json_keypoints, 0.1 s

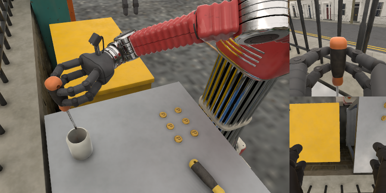R 521 -223 337, 0 0 -100, 0 100 0, 126, tips 18 -74 147, 18 74 147, -18 74 147, -18 -74 147. L 789 108 280, 88 46 -9, 46 -89 1, 24, tips 19 20 147, 18 -20 146, -18 -19 146, -18 20 146. Camera 760 473 600, -32 -63 -71, -91 40 6
{"right": {"points": [521.0, -223.3, 457.2, 520.8, -296.4, 337.2, 520.7, -150.3, 337.2], "thumb": [18.4, -73.8, 146.7], "index": [18.4, 73.6, 146.7], "middle": [-18.4, 73.6, 146.7], "ring": [-18.4, -73.6, 146.7]}, "left": {"points": [683.5, 52.7, 290.1, 799.7, 88.6, 279.8, 779.2, 127.6, 279.4], "thumb": [18.5, 20.2, 146.8], "index": [18.4, -19.8, 146.3], "middle": [-18.4, -18.6, 146.1], "ring": [-18.4, 19.8, 146.3]}}

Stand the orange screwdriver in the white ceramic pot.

{"right": {"points": [521.1, -223.3, 456.9, 521.1, -296.4, 337.0, 520.9, -150.3, 336.9]}, "left": {"points": [687.9, 55.6, 262.7, 800.7, 98.1, 252.9, 787.1, 124.1, 252.8], "thumb": [18.4, 5.1, 141.6], "index": [18.4, 0.7, 138.5], "middle": [-18.4, 0.6, 138.4], "ring": [-18.4, 0.6, 138.7]}}
